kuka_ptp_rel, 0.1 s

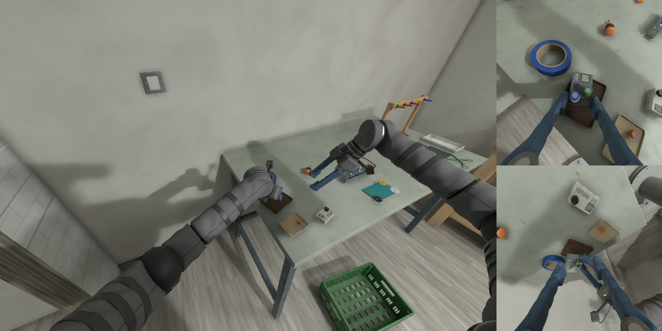R joints 53 65 -44 90 -111 95 101, 571 -374 170, 22 48 -85, -92 38 -3, 57. L joints 51 -12 -58 64 48 -78 41, 629 -234 56, 46 -41 -79, -66 -76 1, 43. Camera 105 -18 641, 78 -16 -60, -20 -98 0

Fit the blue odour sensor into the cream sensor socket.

R: PTP_REL {A1 -0.16, A2 0.02, A3 0.15, A4 -0.08, A5 0.25, A6 -0.14, A7 -0.11}
L: PTP_REL {A1 0.00, A2 0.01, A3 0.00, A4 -0.05, A5 -0.01, A6 0.06, A7 -0.05}
L: GRIP(33.6)
